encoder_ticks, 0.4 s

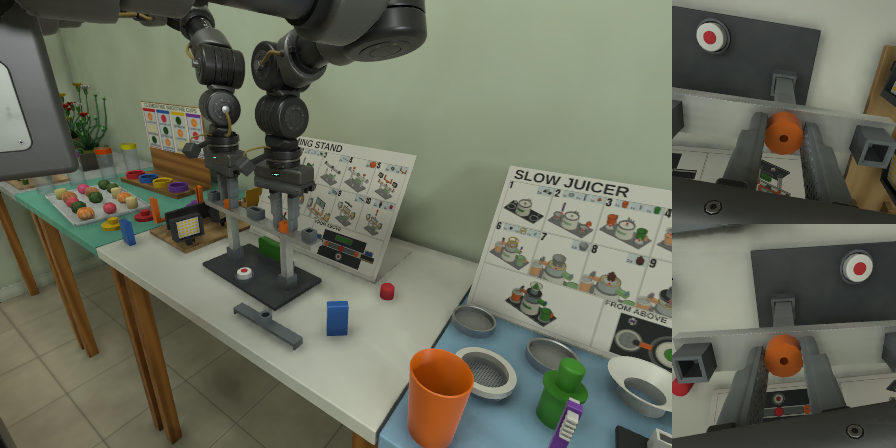R joints 89 5 -107 100 -74 -4 165, 449 -37 163, 0 0 -100, -34 94 0, 27. L joints 100 16 -126 120 -56 -7 -166, 415 150 162, 0 0 -100, -10 100 0, 27. Torso joints 848. Base. Camera 109 -587 448, 60 69 -41, 76 -64 2
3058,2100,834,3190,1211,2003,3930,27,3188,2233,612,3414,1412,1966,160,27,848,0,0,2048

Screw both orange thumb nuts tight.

3060,2098,834,3187,1208,2005,3930,39,3190,2232,612,3414,1410,1969,161,39,848,0,0,2048
